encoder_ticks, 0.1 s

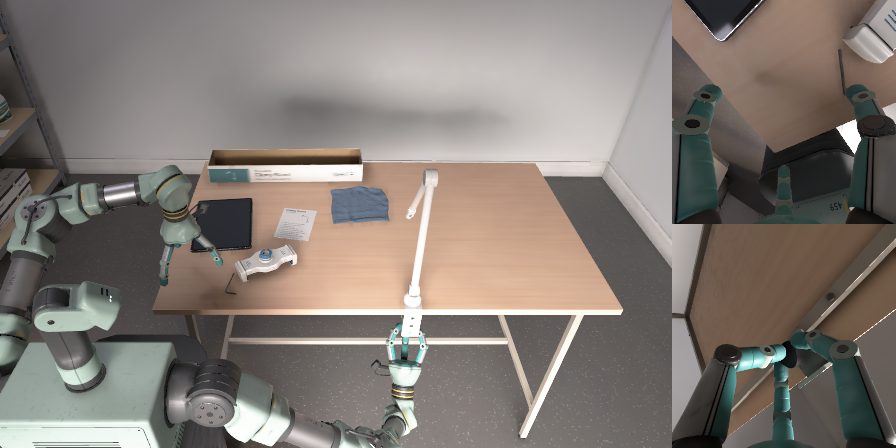R joints -10 54 -9 58 24 99 -15, 383 -651 630, 69 -9 72, -71 9 70, 17, tips 0 -6 138, 21 6 145, -20 7 145. L joints 116 1 -90 79 -104 118 -50, 446 -71 816, 0 0 -100, 0 -100 0, 142, tips 0 82 147, 71 -41 147, -71 -41 147. Torso joints 25. Camera -525 -430 1712, 78 -2 -62, -1 -100 1
1932,2663,1941,2703,2320,3172,1873,17,0,-6,138,21,6,145,-20,7,145,3372,2065,1030,2952,866,3389,1476,142,0,82,147,71,-41,147,-71,-41,147,25

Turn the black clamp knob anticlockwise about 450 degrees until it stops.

1983,2720,1844,2574,2191,3271,2060,3,0,-7,139,-3,-1,133,2,-2,133,3372,2064,1029,2950,866,3389,1475,142,0,82,147,71,-41,147,-71,-41,147,25
